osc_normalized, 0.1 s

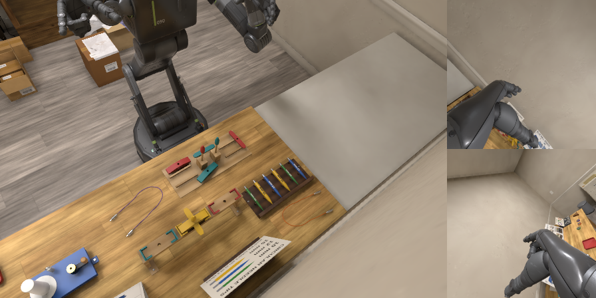R 430 -385 701, 100 1 4, 0 -100 7, 72, tips 15 -12 123, 15 106 124, 6 44 75, -10 40 66, -21 39 60. L 440 102 590, 51 -86 2, -86 -51 4, 96, tips 15 12 123, 21 -106 124, 4 -106 125, -13 -107 122, -28 -104 102. Base. Camera 1019 -507 1142, -35 36 -86, 58 81 10

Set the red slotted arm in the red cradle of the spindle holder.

[-0.004, 0.002, 0.001, 0.000, 0.000, 0.000, -0.49, 0.000, 0.000, 0.000, 0.000, 0.000, 0.000, 0.000, 0.000, 0.000, 0.000, 0.000, 0.000, 0.000, 0.000, 0.000, -0.004, 0.002, 0.001, 0.000, 0.000, 0.000, -1.00, 0.000, 0.000, 0.000, 0.000, 0.000, 0.000, 0.000, 0.000, 0.000, 0.000, 0.000, 0.000, 0.000, 0.000, 0.000, 0.021, -0.072, 0.017]
